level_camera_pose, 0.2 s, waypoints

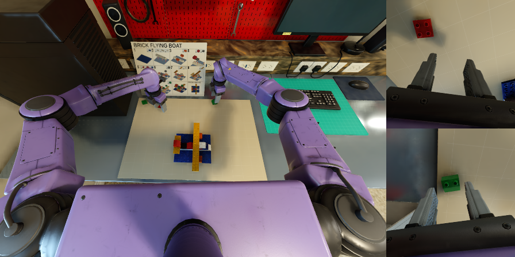R 137 626 530, 0 100 0, 25 0 -97, 48. L -186 607 442, 0 100 -1, 84 -1 -54, 47. Base. Head -1 63. Camera 685, 0 89 45, 100 0 0
R534656383500600500525500403048 L453652361500600499584499446047 B500500500 E500500

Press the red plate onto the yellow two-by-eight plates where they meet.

L448655373500600500594500467047
